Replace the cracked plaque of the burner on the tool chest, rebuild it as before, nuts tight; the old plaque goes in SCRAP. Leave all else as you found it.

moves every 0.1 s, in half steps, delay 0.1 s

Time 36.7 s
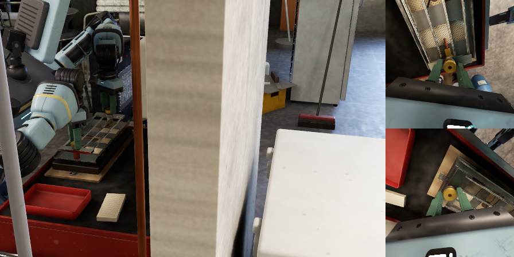C523 R409671611500600500458500591035e387644543 L424671684500600500429500571035e412609760

R499500502500618500500 L499500502499618497500
R498500499500618500500 L499498502499618497500
R500500500500618500500e489476495 L502500501500618500500e516524501
R500500500500618500500 L503500499500618500500
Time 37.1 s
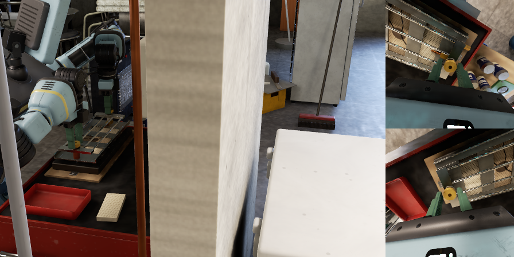C523 R409671611500600500544500590035e384638542 L424670684501600500510500599035e416617762

R500500500500618500500 L500500500498618499500
R500500500502618501500e486474496 L499502502499618497500e513524499
R500498500500618500500 L500500500501618498500
R500500500500618500500 L500500500500618500500e512522496
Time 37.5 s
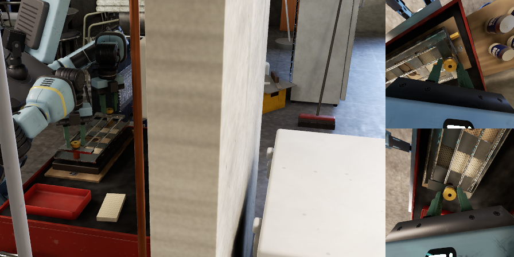C523 R409671611499600500597501523035e382633542 L424671684500600500584500554035e420623762

R500502500500616500500e486472500 L502500501498616499500
R500500500500616500500 L500500500498616499500
R499498502500618500500 L500500500501618498500e512518493
R500500500500618500500 L500500500499618497500
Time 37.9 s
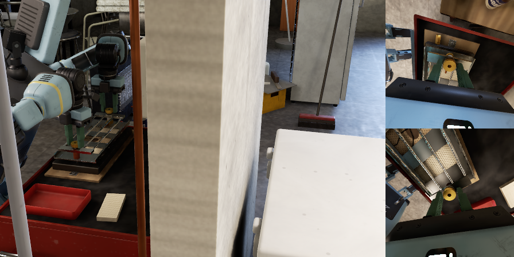C523 R409671611499600500579501439035e379627542 L424671684500600500595500469035e422628761

R500500500500618500500 L500500500498618499500
R500500500500618500500e485470505 L500502500500618500500e510522495
R500500500500618500500 L500500500501618498500
R500500500500616500500 L500500500499618497500
